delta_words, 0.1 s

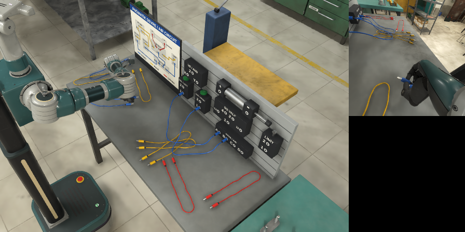R -215 1237 1241, 43 90 8, 4 7 -100, 0, tips 18 36 106, 19 56 108, 7 45 63, -10 43 56, -22 42 51. Base. Camera 1277, 0 74 67, 100 0 0

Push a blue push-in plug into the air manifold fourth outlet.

R right 37 up 14 near 45 tipaway 4 ccw 5 tipleft 1t502519489i504482487m500500500r499500500l500500500 B500500500
